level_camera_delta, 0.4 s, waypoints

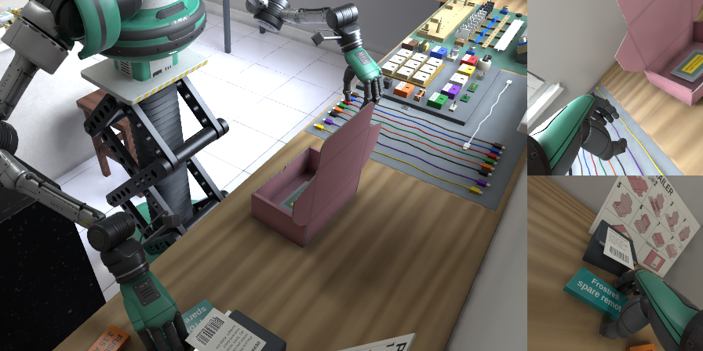R -157 756 406, 6 99 -8, 63 -10 -77, 71, tips 15 4 125, 21 90 125, 4 90 125, -13 91 121, -27 93 108. L 260 631 1005, -1 100 0, -63 0 78, 39, tips 15 -20 124, 21 -74 125, 4 -74 125, -13 -75 121, -28 -77 110. Base. Camera 1535, 1 67 75, 100 -2 0

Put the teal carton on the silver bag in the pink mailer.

R500501500500500500477t500511500i500487500m500486500r500486500l500486501 L500500500500500500501t500500500i500500500m500500500r500499500l500500500 B500500500
